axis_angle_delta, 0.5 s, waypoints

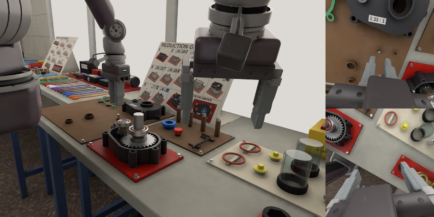R 302 -433 1058, 23 20 -95, 65 -76 0, 94. L 416 37 958, 1 0 -100, 1 -100 0, 22. Base. Camera 13 -607 1168, 66 69 -30, 73 -69 3

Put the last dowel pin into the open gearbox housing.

right position: 0.6 0.3 -0.1; rotation: -0.30 0.94 0.17 0.4
left position: 0.6 0.2 -0.3; rotation: -0.31 0.95 0.06 0.4
base: 0.0 0.0 0.0
